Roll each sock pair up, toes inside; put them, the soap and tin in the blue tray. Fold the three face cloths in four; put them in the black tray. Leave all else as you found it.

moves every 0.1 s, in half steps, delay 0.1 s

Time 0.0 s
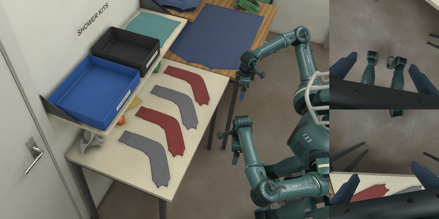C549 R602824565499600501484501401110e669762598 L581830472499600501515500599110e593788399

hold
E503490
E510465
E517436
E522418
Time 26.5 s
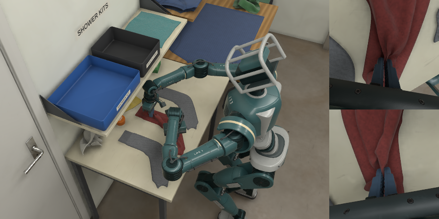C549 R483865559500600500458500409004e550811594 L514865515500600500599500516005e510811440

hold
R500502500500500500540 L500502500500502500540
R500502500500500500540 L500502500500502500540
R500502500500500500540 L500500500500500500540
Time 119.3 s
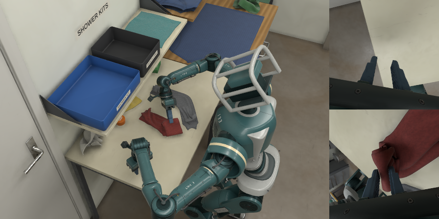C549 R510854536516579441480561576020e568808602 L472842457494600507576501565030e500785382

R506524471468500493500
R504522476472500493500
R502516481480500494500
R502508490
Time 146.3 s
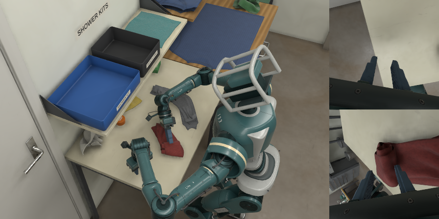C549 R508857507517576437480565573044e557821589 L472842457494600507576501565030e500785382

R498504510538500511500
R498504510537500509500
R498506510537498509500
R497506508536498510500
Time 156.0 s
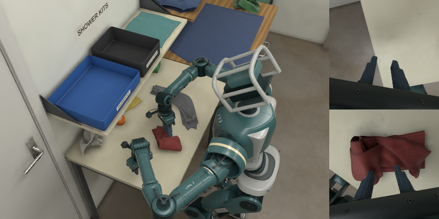C549 R506858522509598482458520589042e551804589 L473842457494600507576501565030e500785382

R501506497527500511500
R502504499519500509500
hold
R500502500503500501500
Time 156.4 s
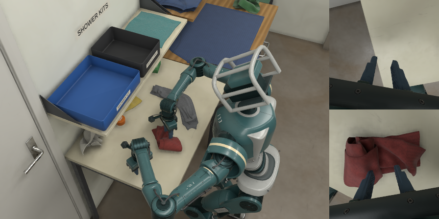C549 R506859522501600499457501591042e546801585 L472842457494600507576501565030e500785382

hold
hold
hold
R500488500503504501510
R501476497505508502500
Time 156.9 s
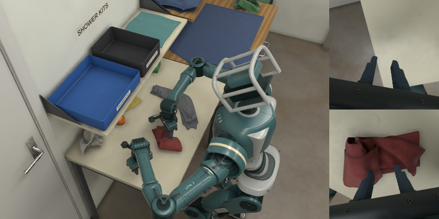C549 R506860522501600500457500590042e546800585 L473842457494600507576501565030e500785382

R503470488511516504500
R504476476515524504500
R504488465520528504500
R506496460520530504500
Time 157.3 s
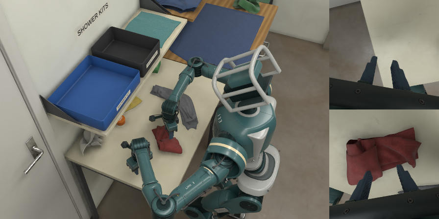C549 R506854519498600507468493595052e543797581 L473842457494600507576501565030e500785382

R507500457519530502500
R508502456519530502500
R508506456521528503500
R507512459520526504500e472486427
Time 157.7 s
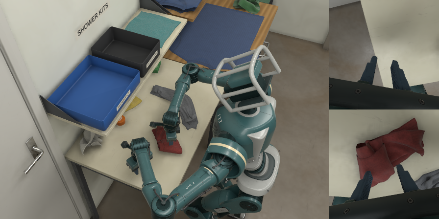C549 R508854510499598521490479597052e535795568 L473842457494600507576501565030e500785382

R505530473514518502500e482480447
R504546489511510499500
R501546497506504499500
R500534500
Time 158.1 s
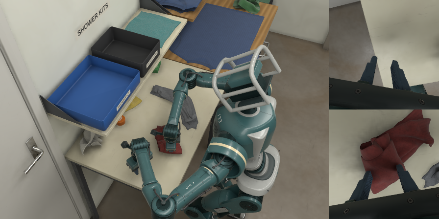C549 R509861504502594534504466594052e531794556 L473842457494600507576501565030e500785382

R500518500500500500500
R501508502
hold
hold
hold
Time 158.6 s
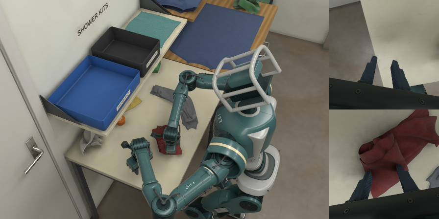C549 R509864504501594534504466594052e531796555 L473842457494600507576501565030e500785382

R499508503502500499490
R500510504502500499490
R500510504502500499490
R501510506502500499490
R501510506502500499490
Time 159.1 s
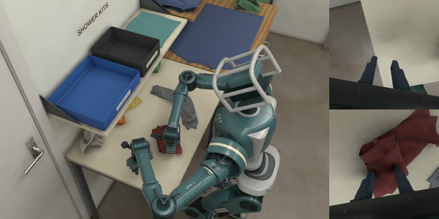C549 R509864504501594534504466594040e531796555 L473842457494600507576501565030e500785382

R501510506500500500490
R500510504500500500490
R500508504500500500490
hold
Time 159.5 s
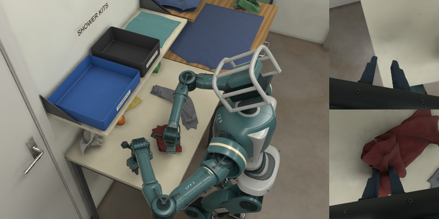C549 R509865504501594534505466594021e531796555 L473842457494600507576501565030e500785382

hold
hold
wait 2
R501500502493498499500
R501494502484498499500
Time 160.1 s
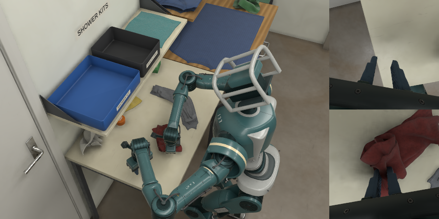C549 R509865504501594534504466594014e531796555 L473842457494600507576501565030e500785382

R501488502475498498500
R501480502469496499500
R499476503465494501500
R498478505465494501500
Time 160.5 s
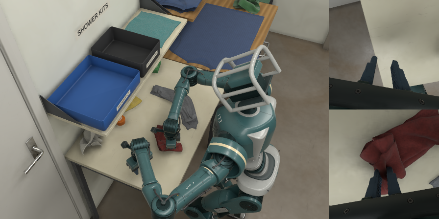C549 R509863505501598519503481598013e534797564 L472842457494600507576500565030e500785382

R499482507467492500500
R499484507466490498500
R498486510466490498500
R498486510468490497500
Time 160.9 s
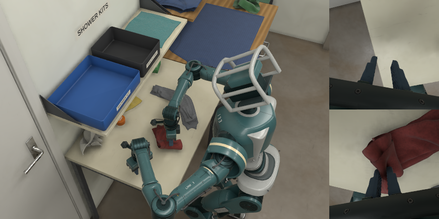C549 R509858506501600490496510599013e540799577 L472842457494600507576500565030e500785382

R496486511468490497500
R497488512466490498500
R496492515467488496500
R495494513467488496500
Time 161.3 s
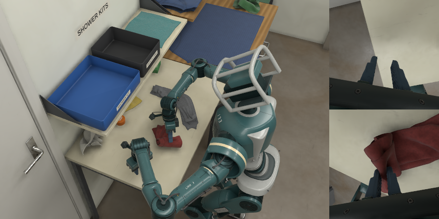C549 R508856508504595470489530595013e548804587 L472842457494600507576500565030e500785382

R495498513467488496500
R496500515468488493500
R494500516468488493500
R494500516468488493500
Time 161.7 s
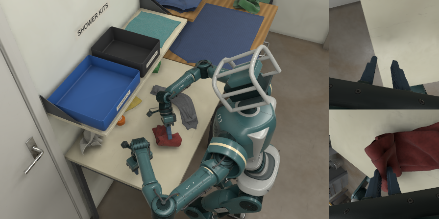C549 R507855512513583446483555582013e555810592 L473842457494600507576501565030e500785382

R495504518470488492500
R493508519470488492500
R491514519470486492500
R491518519472486491500
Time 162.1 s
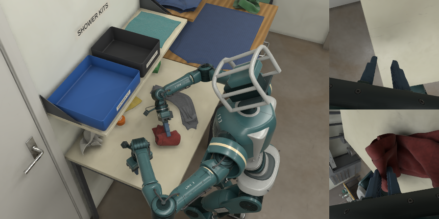C549 R506857516523568431480573565013e558817592 L473842457494600507576501565030e500785382

R492516517476490491500
R495512513481492493500
hold
hold
